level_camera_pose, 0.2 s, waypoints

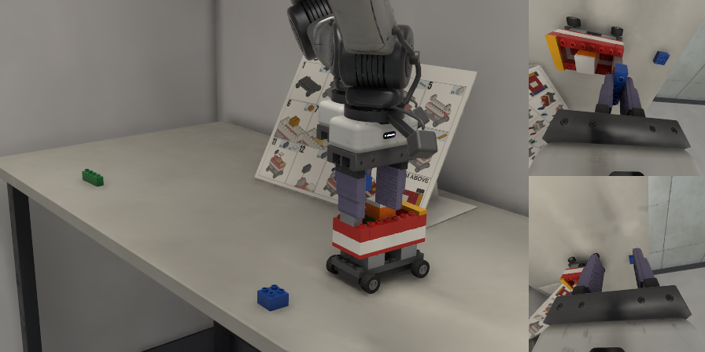R 128 299 877, 0 100 0, -83 0 -55, 48. L 127 315 1050, 0 100 1, -84 0 -55, 15. Base. Camera 488, 0 29 96, 100 0 0
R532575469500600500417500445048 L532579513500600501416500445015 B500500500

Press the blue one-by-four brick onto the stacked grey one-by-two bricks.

L531580513500600500417500445000
